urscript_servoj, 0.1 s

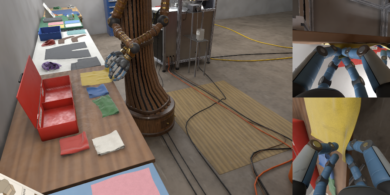R joints -6 -36 32 108 -24 -88 -28, 88 -628 880, -40 -56 -73, 87 0 -48, 28, tips 0 -23 179, 25 0 179, 0 25 179, -24 0 179. L joints -59 16 -61 63 -31 -12 4, -82 -503 886, -22 -87 -44, 76 13 -63, 5, tips 0 14 177, 12 2 177, -2 -11 177, -12 0 177. Torso joints 621. Base. Camera 1195 -1753 1599, -50 70 -51, 83 56 -3
servoj([-0.1059, -0.6229, 0.5643, 1.8839, -0.4210, -1.5343, -0.4951]) # right
rq_move(218) # right
set_thumb([0.000, -0.023, 0.179]) # right
set_index([0.025, 0.000, 0.179]) # right
set_middle([0.000, 0.025, 0.179]) # right
set_ring([-0.024, 0.000, 0.179]) # right
servoj([-1.0242, 0.2858, -1.0619, 1.1076, -0.5359, -0.2103, 0.0732]) # left
rq_move(248) # left
set_thumb([0.000, 0.014, 0.177]) # left
set_index([0.012, 0.002, 0.177]) # left
set_middle([-0.002, -0.011, 0.177]) # left
set_ring([-0.012, 0.000, 0.177]) # left
set_torso([0.621])
set_base([0.000, 0.000, 0.0000])

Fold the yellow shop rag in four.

servoj([-0.1080, -0.6190, 0.5665, 1.8799, -0.4222, -1.5337, -0.4960]) # right
rq_move(230) # right
set_thumb([0.000, -0.018, 0.179]) # right
set_index([0.020, 0.000, 0.179]) # right
set_middle([0.000, 0.019, 0.179]) # right
set_ring([-0.019, 0.000, 0.179]) # right
rq_move(255) # left
set_thumb([0.000, 0.010, 0.175]) # left
set_index([0.006, 0.000, 0.174]) # left
set_middle([0.000, -0.005, 0.174]) # left
set_ring([-0.005, 0.000, 0.173]) # left
set_base([0.000, 0.000, -0.0001])
